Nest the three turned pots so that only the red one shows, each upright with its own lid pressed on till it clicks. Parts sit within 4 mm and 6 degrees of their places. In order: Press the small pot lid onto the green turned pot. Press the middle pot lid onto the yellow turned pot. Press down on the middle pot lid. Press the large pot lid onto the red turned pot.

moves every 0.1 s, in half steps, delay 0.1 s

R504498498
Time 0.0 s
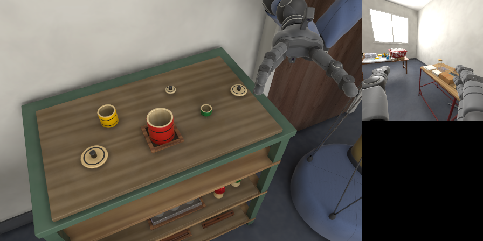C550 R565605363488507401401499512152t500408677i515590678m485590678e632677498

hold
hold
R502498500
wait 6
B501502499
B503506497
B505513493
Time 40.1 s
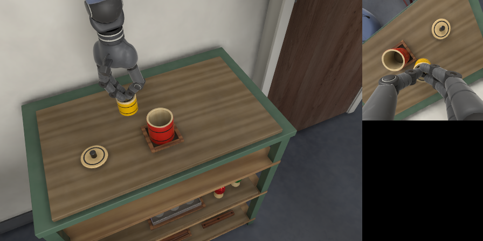C550 R463642399499600501403499523000t500488676i515502675m485515678e562525433

R536478488
R522486492
R510492494
hold
hold
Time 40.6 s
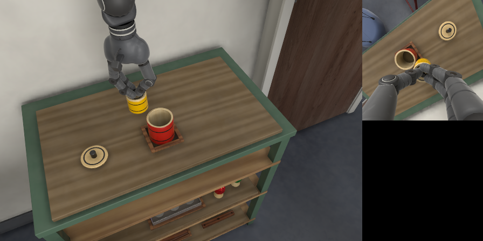C550 R468639398500600500403500523000t500488676i515502675m485515678e565524436

hold
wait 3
R508496496
R516498492
R528498486
R540500480e514502516
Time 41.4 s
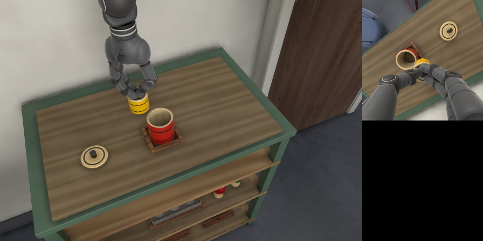C550 R470640397500600500403500523000t500488676i515502675m485515678e567524438

R550500476e520488518
R552502476e518474512
R546502478e514484510
R534502482e508498508
R522506488e504506506
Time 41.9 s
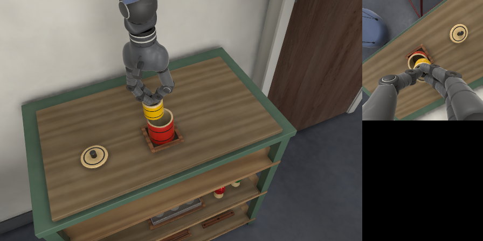C550 R482641392500600501403500523000t500488676i515502675m485515678e572519442

R512508494
R506516496
R504526496
R502538498500498500500
R502546498
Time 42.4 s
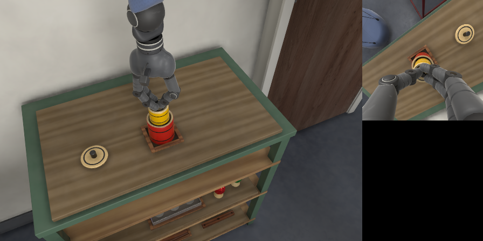C550 R484646391500600500403500523000t500488676i515502675m485515678e571523442

R500546498
R502542498
R502528498
R502516498
R502504498
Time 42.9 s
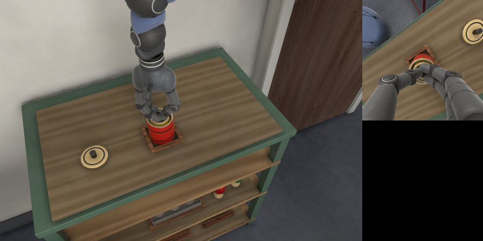C550 R484658391501600500402500522000t500488676i515502675m485515678e569529442

hold
R502496496
hold
hold
hold
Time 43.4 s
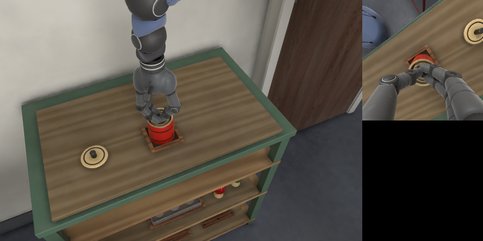C550 R484658391500600500402500522000t500488676i515502675m485515678e569529442

hold
R500502498
R500508496
R502512496
R502508496
R502504498
hold
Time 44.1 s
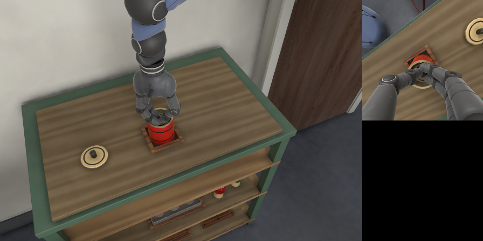C550 R483661391500600500402500522000t500488676i515502675m485515678e569531442

hold
hold
Rt500493500i500499500m500499500
Rt500495499i500499500
Rt500495498i500501500
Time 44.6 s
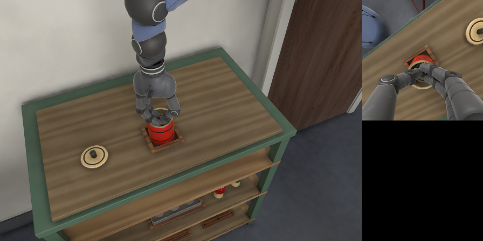C550 R483661391500600500402500522002t500484676i515502675m485514678e569531442

Rt500497499i500501500
Rt500499501m500501500
Rt500500502
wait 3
R502490498
R502482498
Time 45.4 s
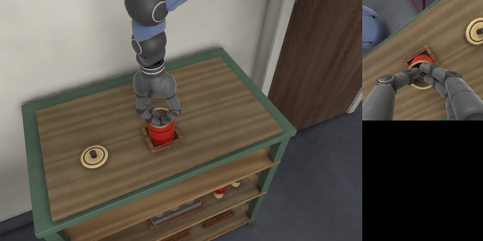C550 R483661391500600500402500522004t500482676i515502675m485515678e569531442

R502468496
R502460496
R502464498
R502474498
hold
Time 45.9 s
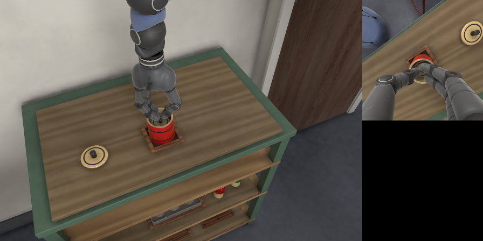C550 R484654391500600500402500522004t500482676i515502675m485515678e570528442

hold
R502498498
R502496498
Rt500498500i500517503m500504500
R500496500t500489500i500524503m500512500
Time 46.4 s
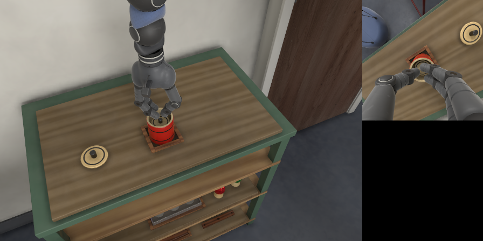C550 R483653391500600500402500522006t500482676i515506675m485515678e570527442

R498496502t500481500i500528502m500520500
R494498504t500476500i500529501m500525500
R490498506t500474500i500529501m500527500
R484496510t500474500i500529500m500527500
R480496514m500519500
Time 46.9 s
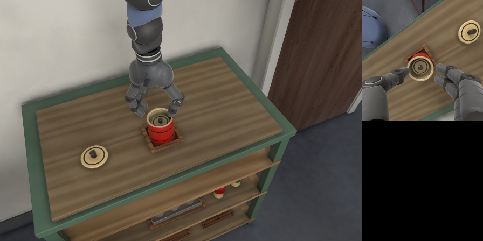C550 R481653393500600500402500522079t500448677i515550679m485550678e569528442

R476496518
R474498520i500504500
R474496518
R478496516t500499500
R482496514
